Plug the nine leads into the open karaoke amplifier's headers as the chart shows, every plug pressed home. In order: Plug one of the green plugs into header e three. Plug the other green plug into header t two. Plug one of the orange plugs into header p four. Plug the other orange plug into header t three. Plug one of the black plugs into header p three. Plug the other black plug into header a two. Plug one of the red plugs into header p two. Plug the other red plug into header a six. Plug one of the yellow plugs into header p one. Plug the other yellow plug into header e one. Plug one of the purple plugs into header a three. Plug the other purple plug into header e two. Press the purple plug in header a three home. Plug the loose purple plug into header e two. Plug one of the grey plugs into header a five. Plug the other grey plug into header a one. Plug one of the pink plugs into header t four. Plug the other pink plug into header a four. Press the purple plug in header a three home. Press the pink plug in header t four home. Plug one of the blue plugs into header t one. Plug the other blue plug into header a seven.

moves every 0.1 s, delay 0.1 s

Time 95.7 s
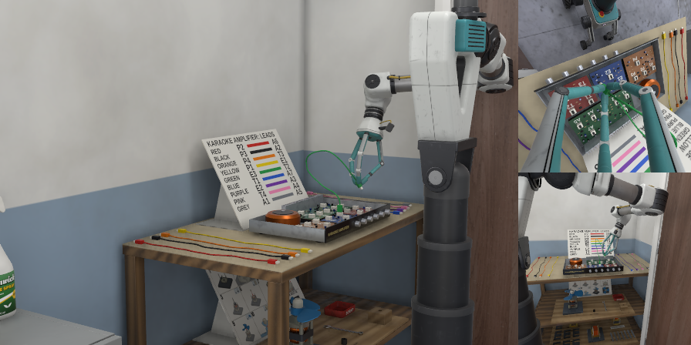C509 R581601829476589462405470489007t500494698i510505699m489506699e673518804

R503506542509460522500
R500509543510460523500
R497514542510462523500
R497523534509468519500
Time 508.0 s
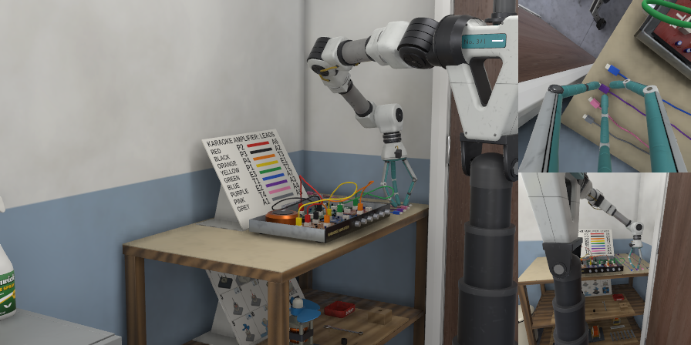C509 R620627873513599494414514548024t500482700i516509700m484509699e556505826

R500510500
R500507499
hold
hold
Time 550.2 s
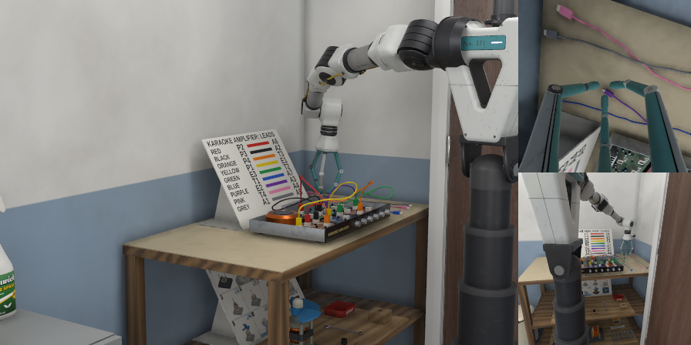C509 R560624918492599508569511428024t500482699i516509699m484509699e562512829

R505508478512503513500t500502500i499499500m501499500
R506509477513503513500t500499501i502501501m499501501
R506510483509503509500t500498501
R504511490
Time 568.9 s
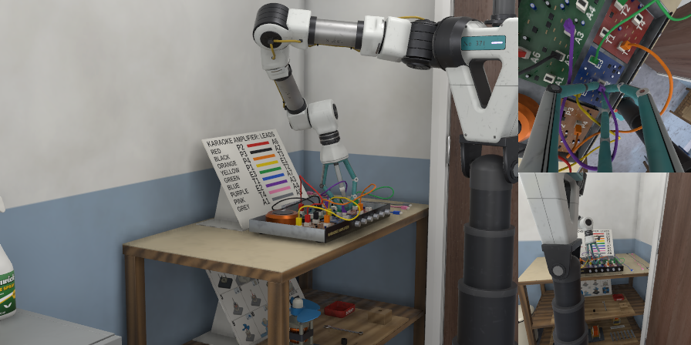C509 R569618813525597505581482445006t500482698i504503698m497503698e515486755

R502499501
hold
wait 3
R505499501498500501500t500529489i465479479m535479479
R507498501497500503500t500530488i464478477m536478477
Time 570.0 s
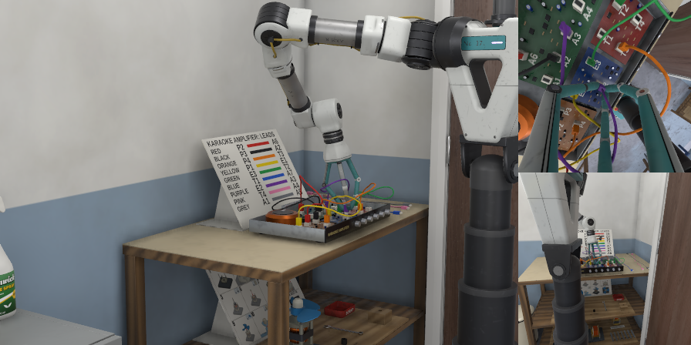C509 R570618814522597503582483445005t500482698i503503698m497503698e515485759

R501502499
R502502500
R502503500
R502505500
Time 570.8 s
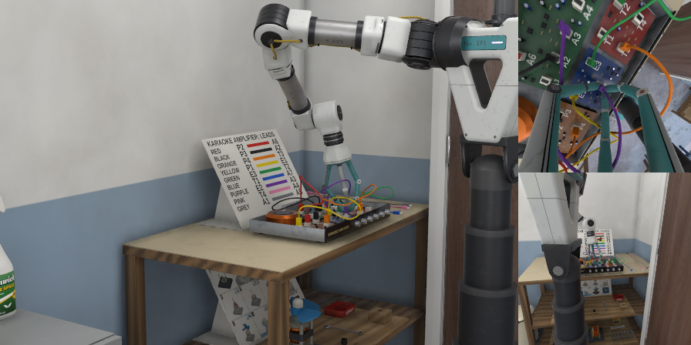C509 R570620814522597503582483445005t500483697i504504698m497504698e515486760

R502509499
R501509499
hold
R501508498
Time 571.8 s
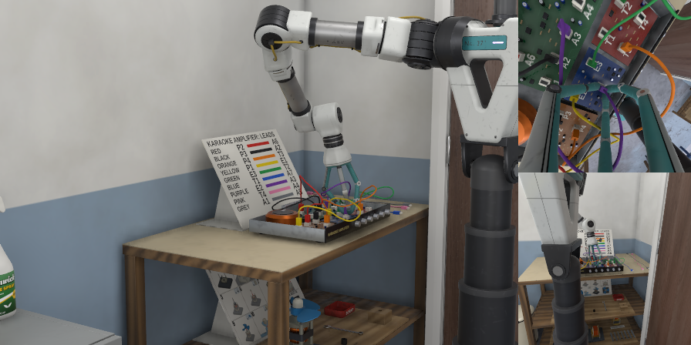C509 R570621814522597504582483445005t500484697i503504698m497504698e515487761

R499504495508500495500
R499505495508500494500
R500504496508500494500
hold
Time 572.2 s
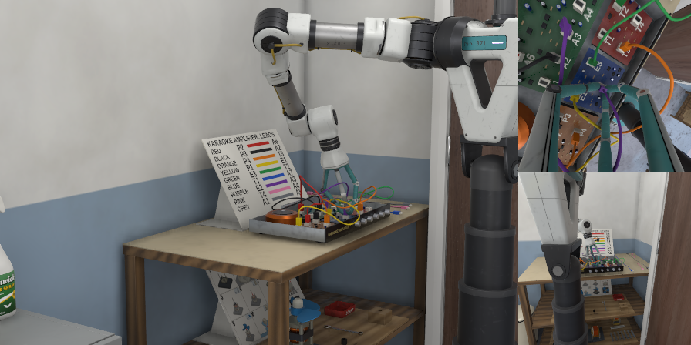C509 R570621814528595512581484443005t500484697i504504698m497504698e514490751

R501502498502500499500
hold
hold
R502501499
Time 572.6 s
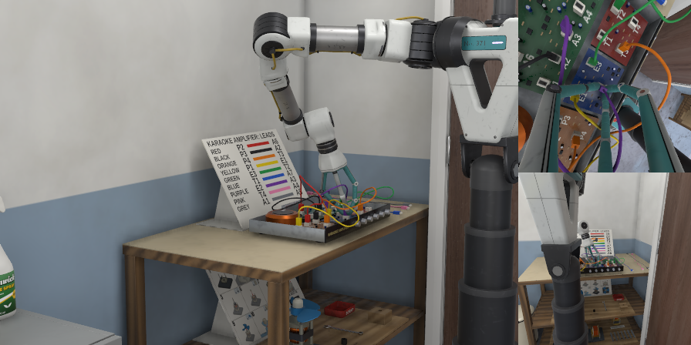C509 R570622813530594516580484443005t500484697i504504698m497504698e514493745

hold
hold
Rt500524492i468479481m531479481
R502500499500500500500t500519494i473482485m526482485
Rt500515496i481487490m518487490
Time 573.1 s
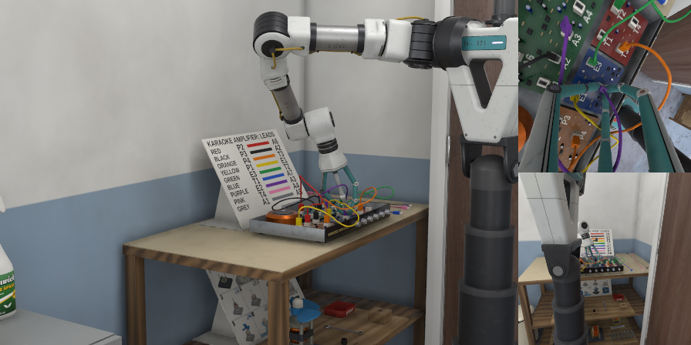C509 R570621813530594516580484443006t500483697i504504699m497504698e514492745

R501500499t500507500i498497497m501497497
R501500499t500501502i509504501m490503501
Rt500500502i510504501m489504501
Rt500501501i510503502m490503502
Ri505501500
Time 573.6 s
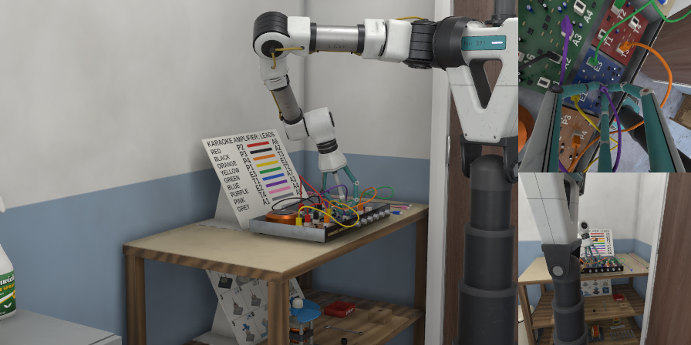C509 R569622813530594516580484443016t500482700i511508699m489507699e514492745

R503496499499500501500i501500500m497501501
R503493500499500502500t500499500i502501500m496502500e501491512
R503488500498500505500t500497499i503502500m494503500e502482520
R504484501497500507500t500499499i501501500m496502500e503475526
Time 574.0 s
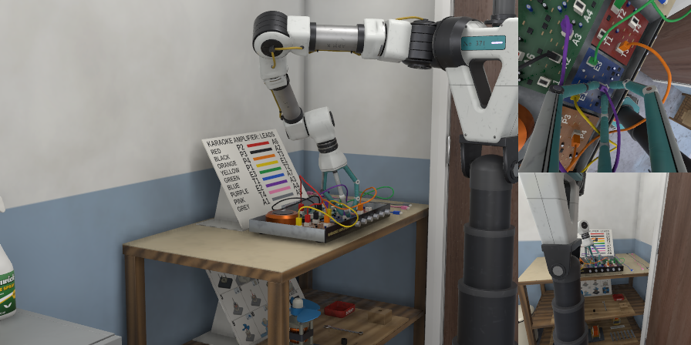C509 R570621813530594516580484443024t500481700i515509700m484509700e514491746

R505479501495500510500t500494500i505503500m493504500e505471532
R505476502494500511500t500492500i507504500m491505499e508469536
R506472502492500513500m491505499e510470538
R506469502492500515500m494504499
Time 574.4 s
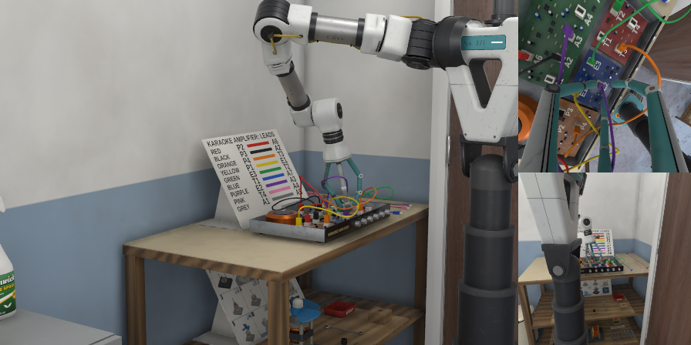C509 R570615813521597511582489443039t500475700i521512700m476514700e515481755

R506465501492500516500
R505462500492500514500m498502500
R505457499494500510500m499502501
R503455499m504498501
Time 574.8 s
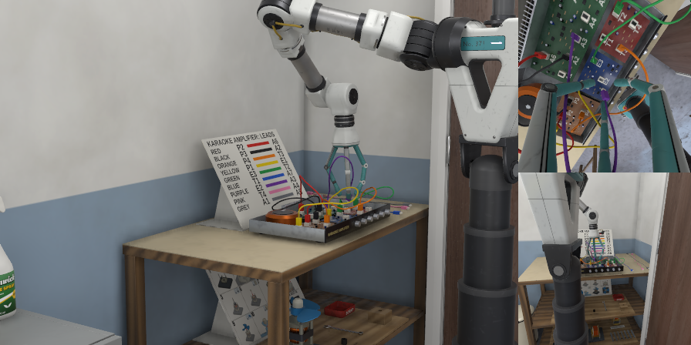C509 R570606814505600503583498444047t500472699i524514700m471517699e519472765

R502452499t500501499i498499499m501500500
R502451499t500506499i492495498m505497499
R501463499t500507499i492495498m505497498
R502479500t500498501i503502501m502499501
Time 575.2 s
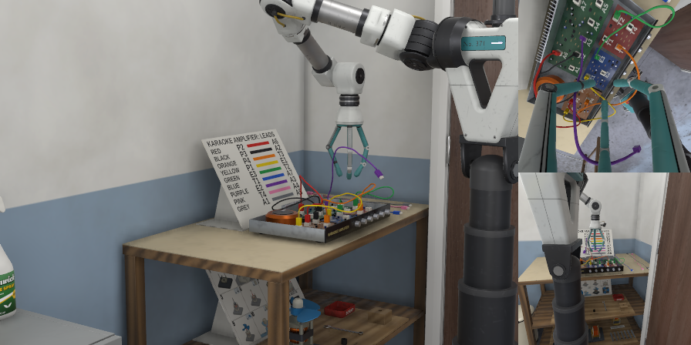C509 R570591813500600500583500444042t500474699i521512699m473516699e521465760

Rm500500501
hold
hold
hold
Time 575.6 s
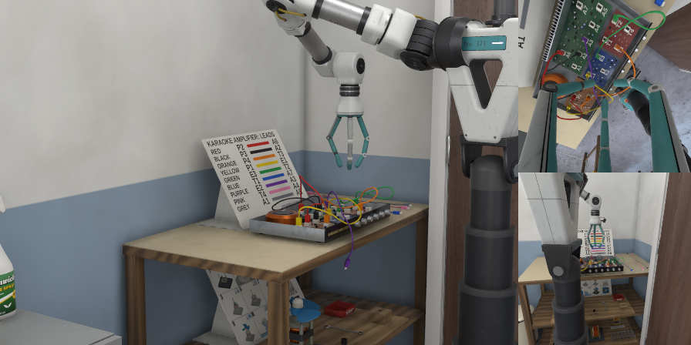C509 R570586813500600500583500444043t500472700i524514700m476514700e521464757

hold
hold
hold
hold
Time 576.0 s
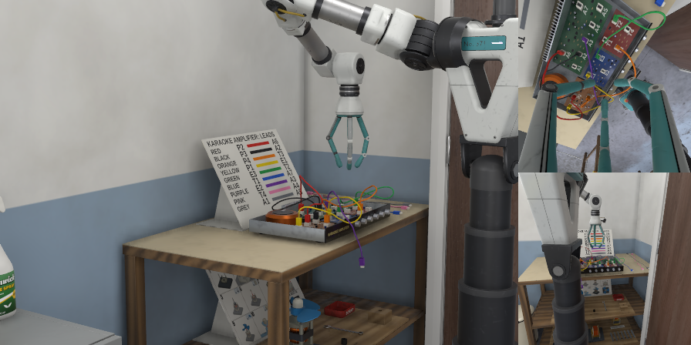C509 R570586813500600500583500444044t500472700i524514700m476514700e521464757

hold
hold
hold
hold
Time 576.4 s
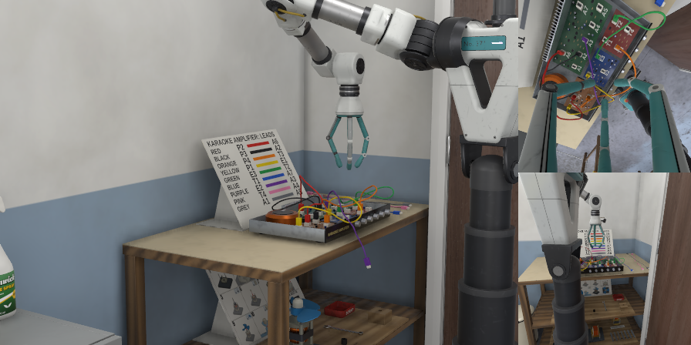C509 R570586813500600500583500444044t500472700i524514700m476514700e521464757

hold
hold
hold
hold
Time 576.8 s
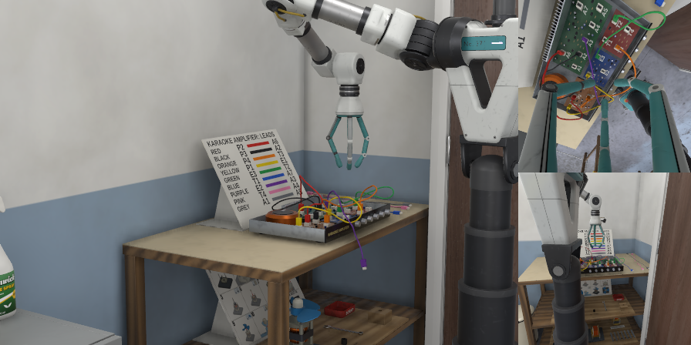C509 R570586813500600500583500444044t500472700i524514700m476514700e521464757

hold
hold
hold
hold
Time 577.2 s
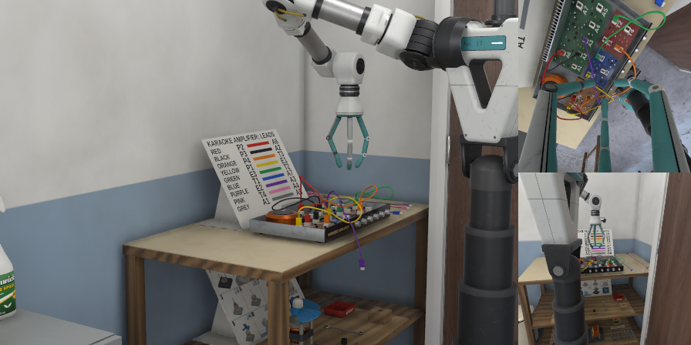C509 R570586813500600500583500444044t500472700i524514700m476514700e521464757

R501499502500492500500t500501500i499499500m501499500
R499500504500484500500t500505500i496497500m504497500
R498500507500473500500t500505500m504497500
R497501508500465500500t500505500i496498500m504498500
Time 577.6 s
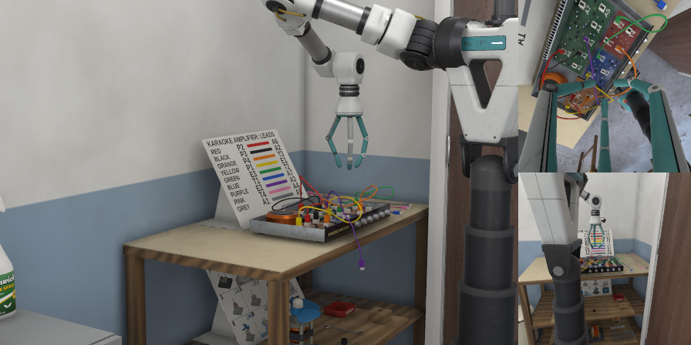C509 R570586814500600500586500450040t500474700i523513700m477513700e521464757

R497501510500458500500t500504499i495497499m505497499
R496502511500454500500t500501500i499500500m502499500
R496502511500452500500
R496502512500451501500
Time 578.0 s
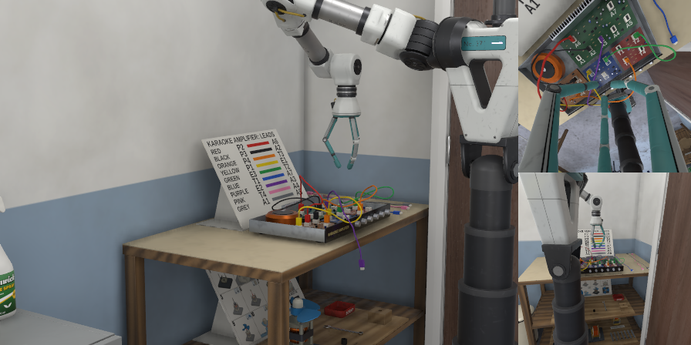C509 R568586817501600500600499490028t500479699i518510699m482510699e521464759

R495502512500451501500e502498514
R495502512500451500500e503498514
R495502513500451500500
R495503513500451500500
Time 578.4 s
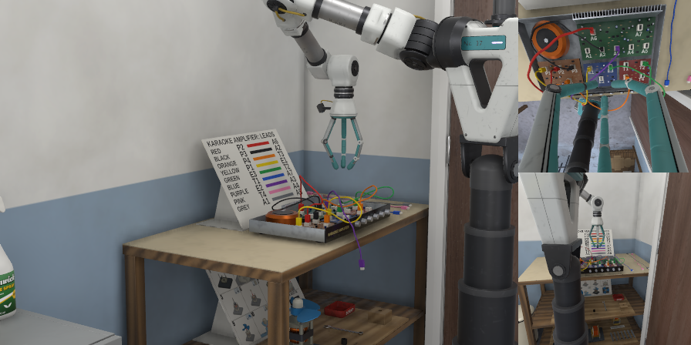C509 R566587821500600500590500544030t500479700i519511699m482510699e522463762

R494503513500451500500
R494504514500451500500
R493504515500451500500
R493504515500451500500e504500516
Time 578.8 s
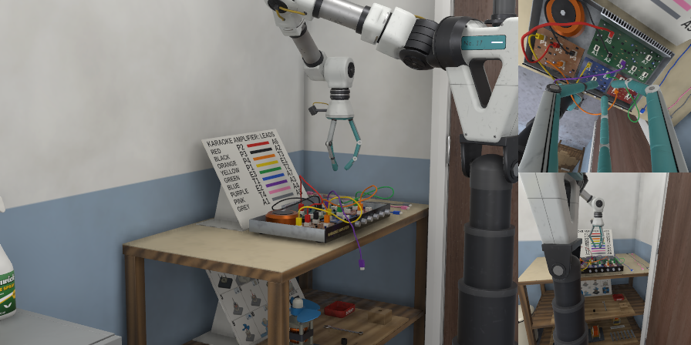C509 R564589825500600500554500584030t500479700i519511699m482510699e523463766

R493504515500451500500
R493505515500451500500
R493506516500451500500
R492507516500450500500
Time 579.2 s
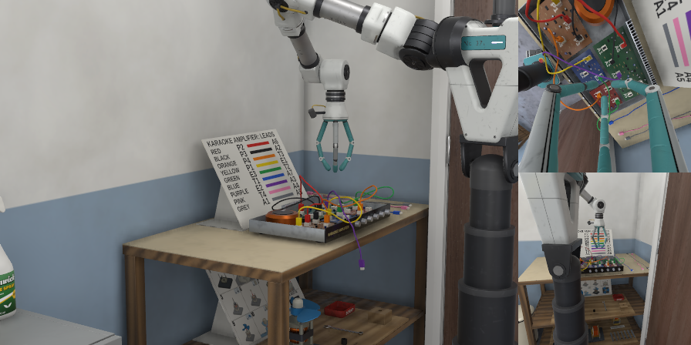C509 R561591830501600500501500600030t500479700i519511699m482510699e524462770

R491510516500450501500
R491513517500451501500e506504523
R491523518500452500500e506508528
R490533518500455500500e506516533
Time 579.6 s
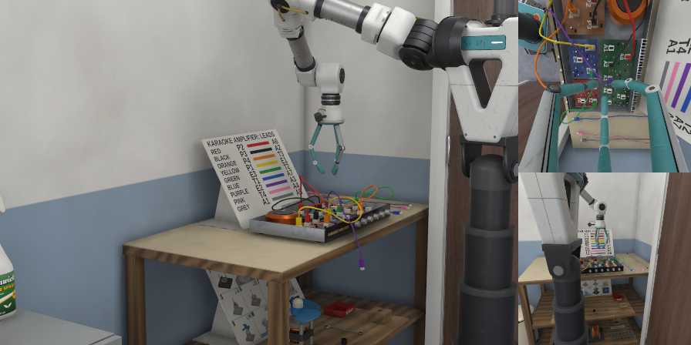C509 R558594836500600500448500585030t500479700i519511699m482510699e526462775

R492542514500466500500
R496545509
R500539503501492501500
R501529500
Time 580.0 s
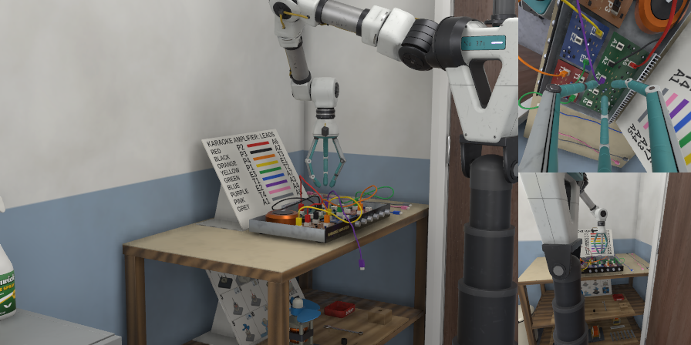C509 R555606841501600499418501557030t500479700i519511699m482510699e527468785

R501517499
hold
hold
R502500500500500500500
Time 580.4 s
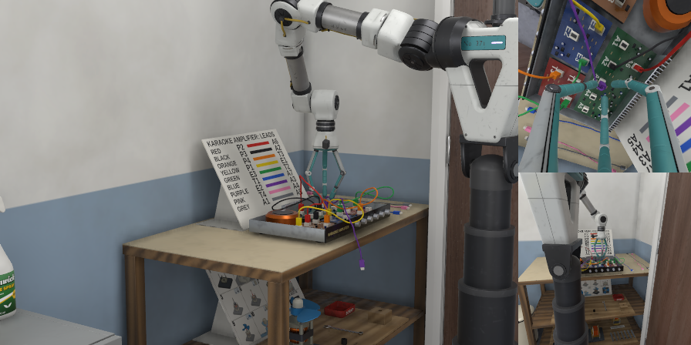C509 R555614841500600500417500555031t500478700i519511699m482510699e528471790

Rt500501500
hold
hold
hold
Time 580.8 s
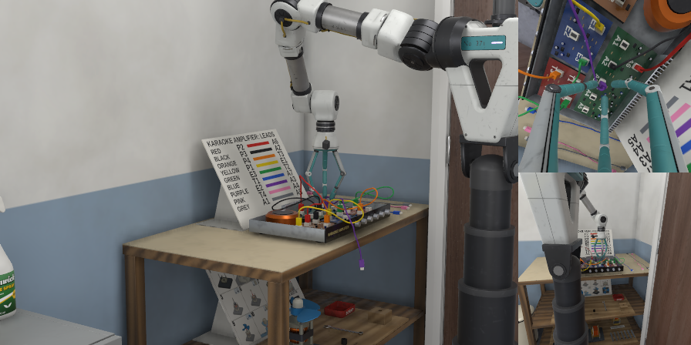C509 R555614841500600500417500555030t500478700i519511699m482510699e528472790

hold
hold
R501493499500509500500
R501488499500519500500
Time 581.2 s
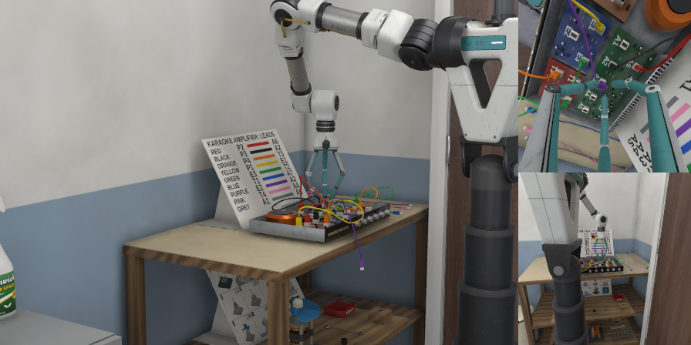C509 R555614841500600500417500555030t500479700i519511699m482510699e528472790

R502485500500532500500
R503486500500540500500
R503490501500546500500e496505495
R503493501500548500500
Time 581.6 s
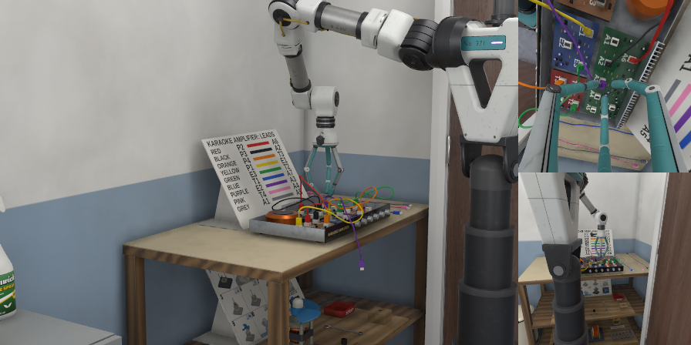C509 R555610841500600500436500577030t500479700i519511699m482510699e527471787

R504496501500548500500
R504498501500548501500
R504500500500548501500
R504502500501548500500
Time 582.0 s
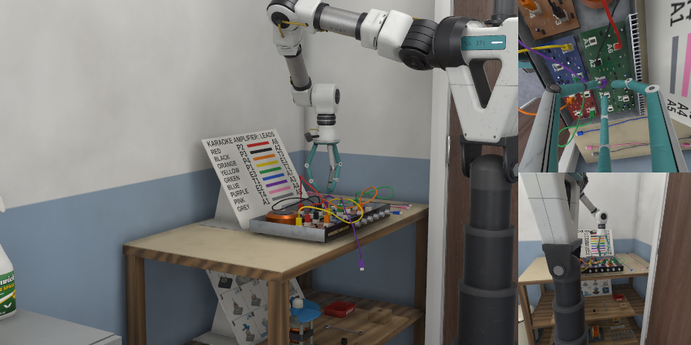C509 R556609841500600500484500599030t500479700i519511699m482510699e525473785

R504505500500545500500
R503508500500541500500
R502511500500534501500
R502511500500525500500
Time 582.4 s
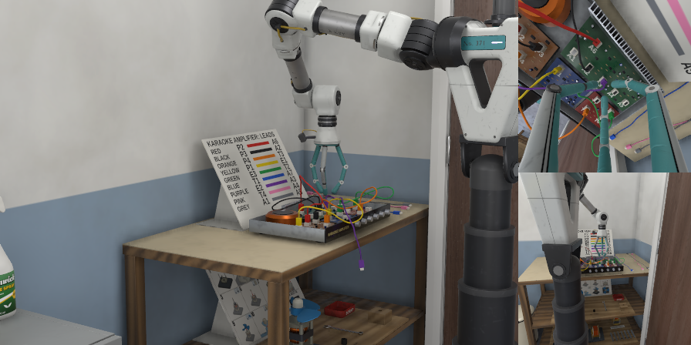C509 R557611842500600500535500594030t500479700i519511699m482510699e524476784

R501507500500515500500
R501503500
hold
hold
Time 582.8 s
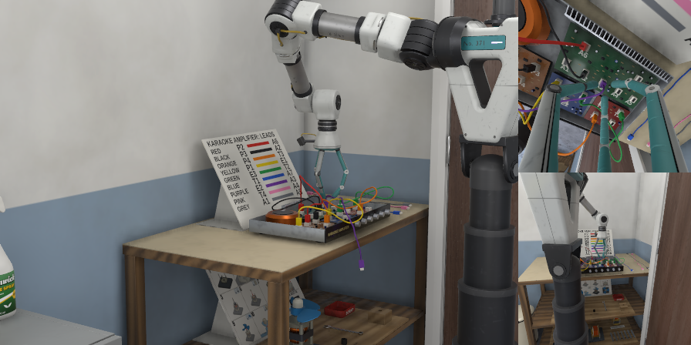C509 R556614842500600500555500584030t500479700i519511699m482510699e524478786

hold
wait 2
R502505500498500497500
R501510501496500494500e500515507
R499514502495500492500e500519508
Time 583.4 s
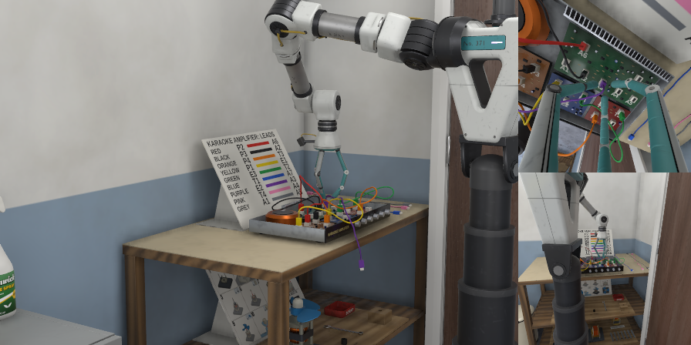C509 R557614842501600500555500583030t500479700i519511699m482510699e524479786

R498514503494500491500
R498510502496500493500
R500506501
hold
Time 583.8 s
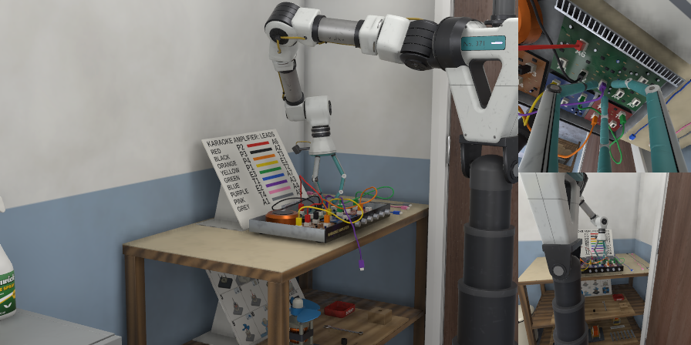C509 R556619842510599493555500583030t500479700i519511699m482510699e524484787

hold
hold
Rt500503500i498499500m502499500
Rt500505500i496497500m504498500
Rt500505500m504498500
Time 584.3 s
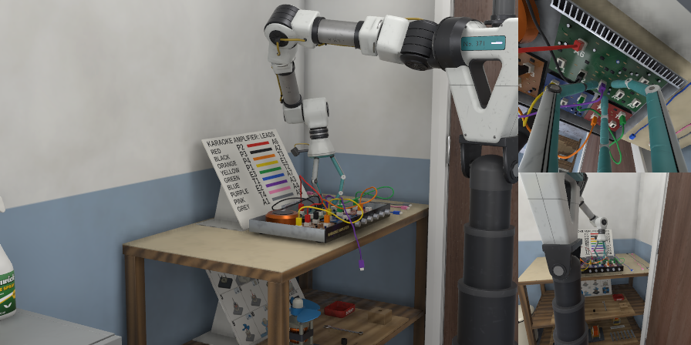C509 R557620842511599493555500583029t500480700i519511699m482510699e524485787

Rt500505500i496497500m504498500
Rt500505500i496498500m504498500
Rt500501500i496498500m504498500
Ri496498500m504498500
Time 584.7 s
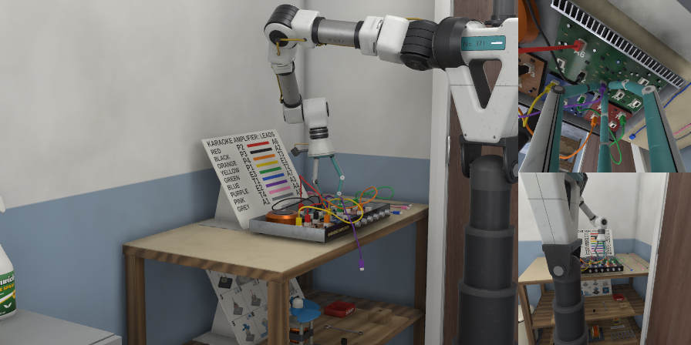C509 R556620842511599493555500583017t500485700i513507699m487507699e524485787

Rt500499499i496498500m504498500
Ri496498500m504497500
Ri496498500m504497500
Ri499499500m501499500
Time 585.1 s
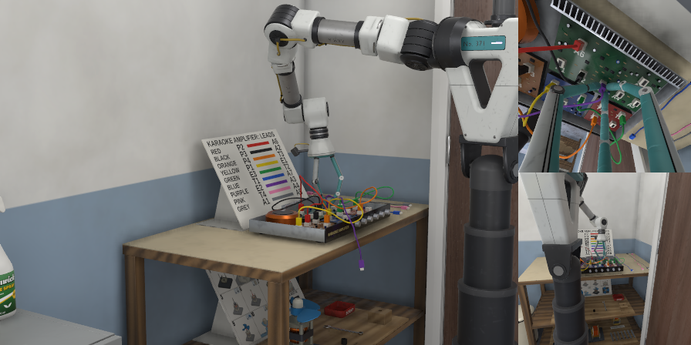C509 R557620842511599493555500583012t500484699i509505700m492505700e524485787

Rt500513496i486491493m514491493
Rt500525490i472483484m528483484
Rt500533485i463477476m535478477
Ri466478479m533478479
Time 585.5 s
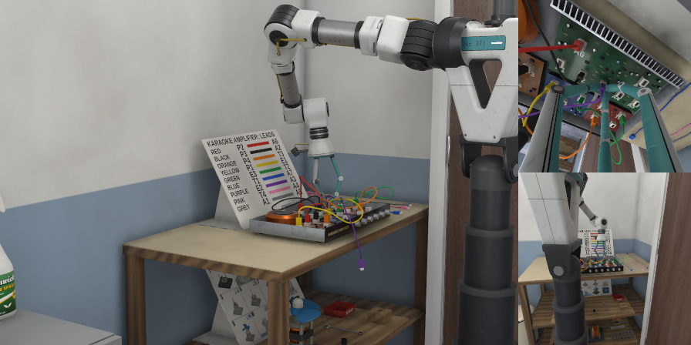C509 R557620842511599493555500583004t500486699i505504698m496504698e524485787

R502499499502500503500t500528488i470479482m529480482
R503500499503500505500t500521493i476484487m524484487
R504501498505500508500
R506503497505500508500
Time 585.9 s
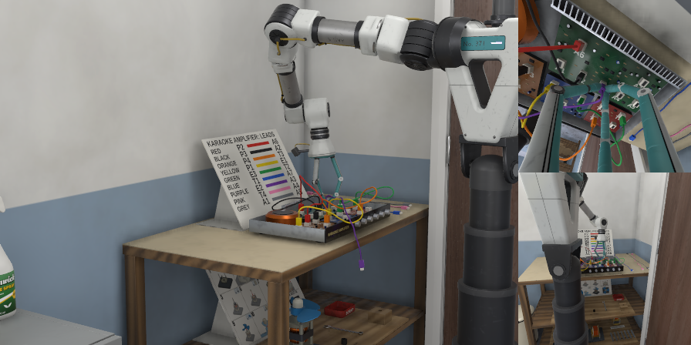C509 R556620842509599494555500583003t500487698i504504698m497504698e524484788

R506505497505500509500t500523491i474483485m526483485
R506506497505500508500t500526490i470481483m529481483
R504506498503500504500t500529488i467479480m533479480
R502506499501500501500t500530487i465478478m534478478
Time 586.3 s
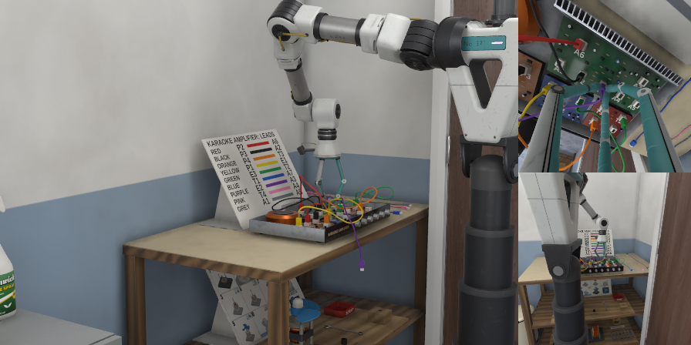C509 R557621842500600500555500583003t500487698i504504698m497504698e526481791

R501507500499500499500
hold
Rm534478479
hold
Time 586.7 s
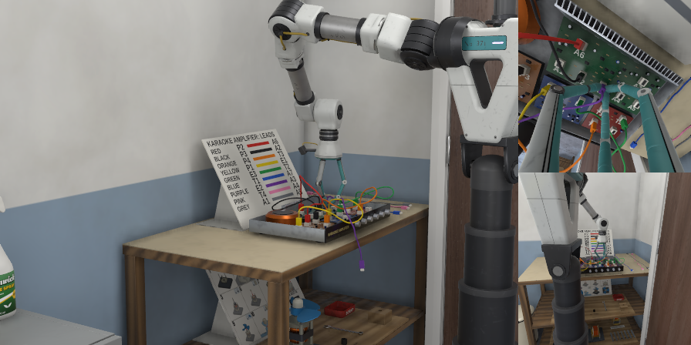C509 R557621842499600501555500583003t500487698i504504698m497504697e526481791

hold
R502507500t500533485i461476475m538476475
R502508500t500534484i460475473m539475473
R502509500
R502509500
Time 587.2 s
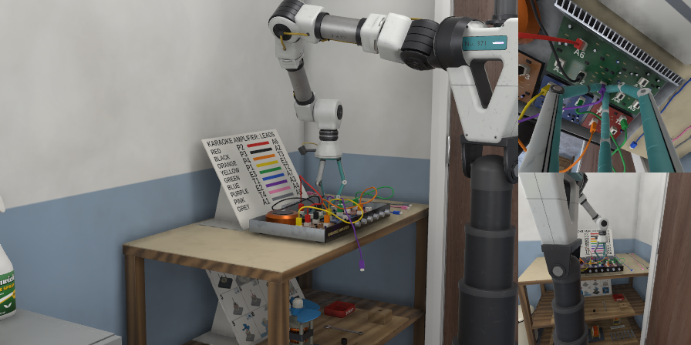C509 R557621842499600501555500583003t500488697i504504697m497504697e526481791

Rt500534485m539475474
R501509500
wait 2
R502505500t500533486i462476475m537476476
R502502500t500530487i464477477m535477478
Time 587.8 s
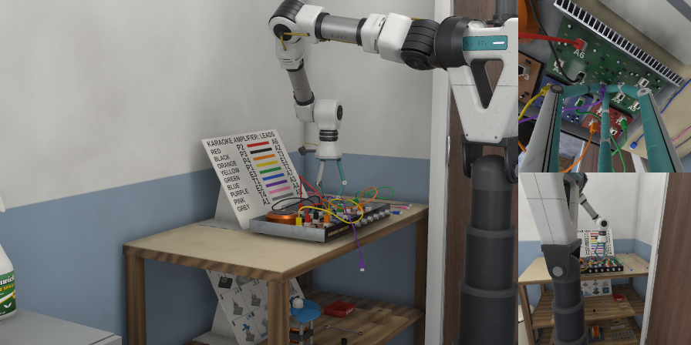C509 R557621842499600501555500583002t500488697i504504697m497504697e527481791

R502499499t500529488i466479479m533479479
R501497499t500528489i467479480m532479481
R502495499t500527490i468480481m531480482
R502495500t500526490i469480482m530480482
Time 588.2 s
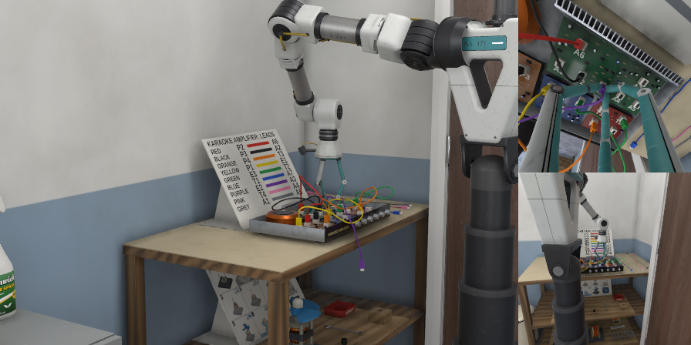C509 R557621842499600500555500583003t500487697i504504698m497504697e526481791

R502495500t500523492i473483485m526483485
Rt500518494i480487489m520486489
Rm520487490
Ri480487490
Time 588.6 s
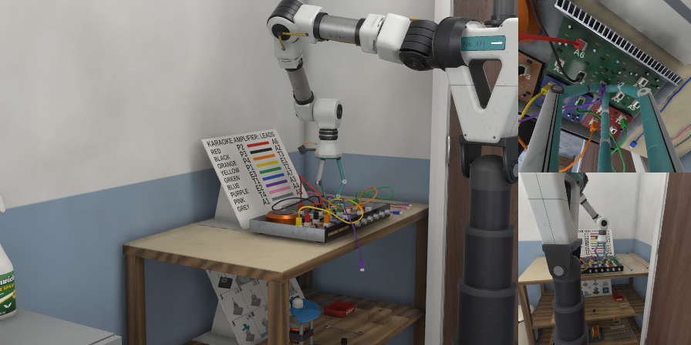C509 R557620842500600500555500583004t500486698i504504698m497504698e526480790

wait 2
Rt500518494
hold
R501495499
R501494499
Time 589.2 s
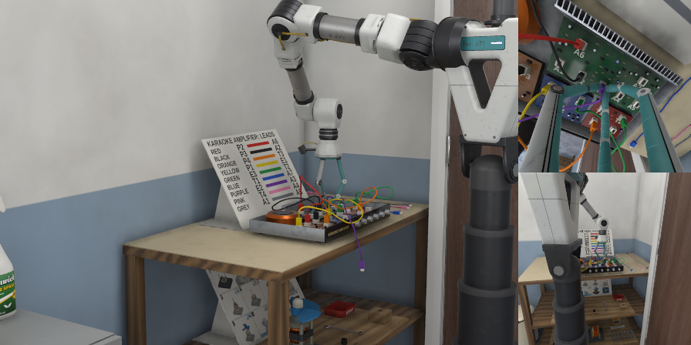C509 R557620842500600500555500583004t500486698i504504698m497504698e526480790

hold
R502495499
Rm520487489
hold
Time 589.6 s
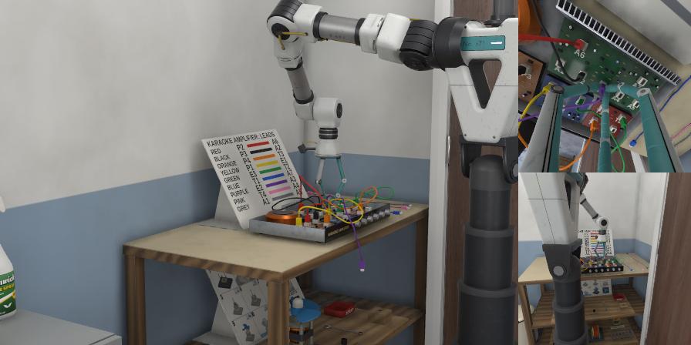C509 R557620842500600500555500583004t500486698i504504698m497504698e526480790

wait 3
R502495499
R502494499
hold
hold
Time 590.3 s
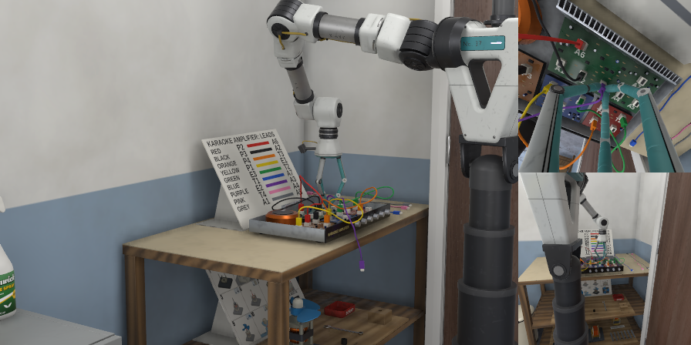C509 R557619842500600500555500583004t500486698i504504698m497504698e526480790

hold
R501500499
hold
R501499499t500521492i477485487m523485487
